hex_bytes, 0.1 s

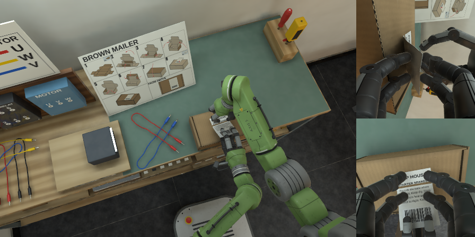R 176 975 329, 0 100 0, 99 0 17, 24, tips 18 -21 147, 18 20 147, -18 20 147, -18 -20 147. L 190 982 260, -19 28 94, -5 -96 27, 13, tips 18 15 147, 18 -14 147, -18 -14 147, -18 15 147. Base. Camera 1092, 0 95 31, 100 0 0

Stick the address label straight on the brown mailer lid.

7FD8028058017FF7F1CEC800800800800800800800800800800800800800800800800800800E54800800800800800800800800800800800800800800800
